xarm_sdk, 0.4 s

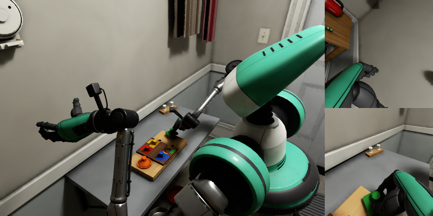R 515 -169 71, 50 20 -84, 38 -93 1, 6, tips 15 31 124, 16 59 125, 6 45 63, -10 43 56, -22 41 51. L 493 396 456, 99 -14 -4, -12 -93 35, 96, tips 15 12 123, 21 -106 124, 4 -106 125, -13 -107 122, -28 -104 102. Base. Camera -78 595 771, 57 -65 -50, -76 -65 -1
right.set_servo_cartesian([515.1, -168.9, 71.0, 179.6, -32.8, 22.5])
right.set_gripper_position(54)
right.move_thumb(15.3, 30.8, 123.9)
right.move_index(15.7, 58.8, 125.2)
right.move_middle(6.4, 45.0, 62.5)
right.move_ring(-10.0, 43.1, 55.9)
right.move_little(-21.7, 41.4, 51.3)
left.set_servo_cartesian([492.8, 396.2, 456.0, 96.1, -69.5, 76.1])
left.set_gripper_position(850)
left.move_thumb(15.1, 12.0, 123.1)
left.move_index(21.1, -105.6, 124.2)
left.move_middle(4.0, -106.2, 125.3)
left.move_ring(-12.6, -106.9, 121.5)
left.move_little(-28.1, -104.4, 102.2)
base.move(0.0, 0.0, 0.0)

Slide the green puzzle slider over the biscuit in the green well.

right.set_servo_cartesian([490.1, -148.5, 67.5, 179.3, -33.1, 39.7])
right.set_gripper_position(0)
right.move_thumb(16.3, 41.3, 121.0)
right.move_index(17.7, 48.9, 121.4)
right.move_middle(6.3, 45.2, 63.2)
right.move_ring(-10.2, 43.4, 55.6)
right.move_little(-21.1, 40.6, 51.4)
left.set_servo_cartesian([492.7, 396.3, 455.9, 96.0, -69.6, 76.2])
base.move(0.0, 0.1, 0.0)
